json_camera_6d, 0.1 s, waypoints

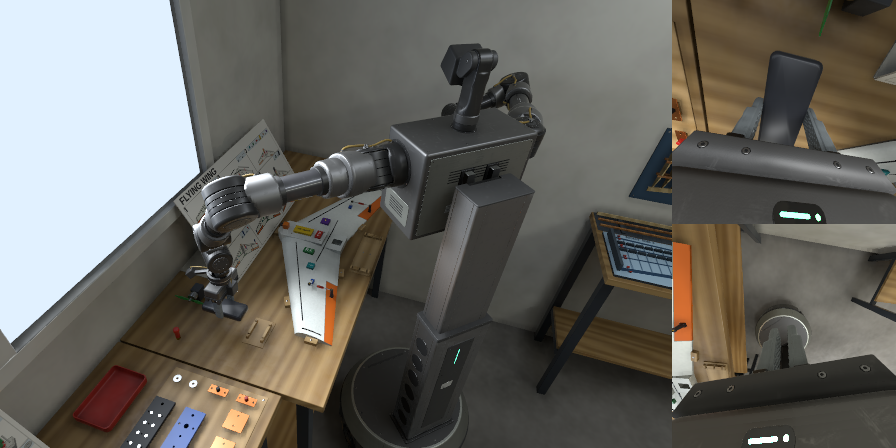R 432 -172 1766, -4 78 62, 100 0 7, 12. L -336 249 1309, -5 78 62, 31 -58 75, 55. Base. Camera 1116, 4 -78 -62
{"right": {"position": [0.432, -0.172, 1.766], "rotation": [-0.049, -0.625, 0.779, 0.998, 0.003, 0.065], "gripper": 0.012}, "left": {"position": [-0.336, 0.249, 1.309], "rotation": [-0.949, -0.233, 0.213, 0.312, -0.580, 0.753], "gripper": 0.055}, "base": [0.000, 0.000, 0.000]}

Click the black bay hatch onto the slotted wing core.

{"right": {"position": [0.433, -0.172, 1.765], "rotation": [-0.039, -0.624, 0.780, 0.998, 0.009, 0.057], "gripper": 0.012}, "left": {"position": [-0.288, 0.194, 1.380], "rotation": [-0.947, -0.232, 0.223, 0.319, -0.580, 0.750], "gripper": 0.045}, "base": [0.000, 0.000, 0.000]}
